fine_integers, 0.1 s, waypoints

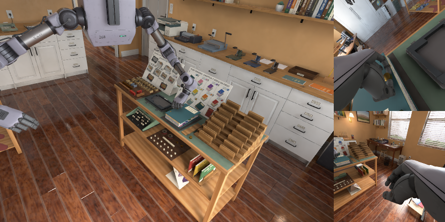R 419 -478 307, -19 49 -85, 81 57 15, 14, tips 15 32 125, 22 62 125, 5 61 126, -11 40 66, -27 37 60. L 261 401 49, 2 0 -100, -16 99 0, 5, tips 15 -31 108, 22 -57 108, 5 -45 62, -12 -43 56, -28 -40 51. Base. Camera 1247 -358 867, -68 46 -56, 51 86 8
41890,-47827,30653,-11930,-24064,-5192,1405,1494,3233,12460,2176,6180,12541,500,6095,12559,-1134,4035,6554,-2700,3743,5989,26139,40056,4918,-2463,31159,47,497,1522,-3098,10758,2181,-5706,10814,500,-4486,6225,-1181,-4330,5599,-2782,-4049,5076,0,0,0

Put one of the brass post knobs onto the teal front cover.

41951,-47889,30698,-11832,-24094,-5336,1471,1491,3213,12465,2170,6223,12565,500,6100,12557,-1161,4084,6464,-2701,3742,5997,26534,39907,4953,-1851,31257,20,0,1519,-3095,10716,2182,-5612,10730,500,-4488,6216,-1162,-4242,5593,-2763,-4059,5077,19,-3,-1
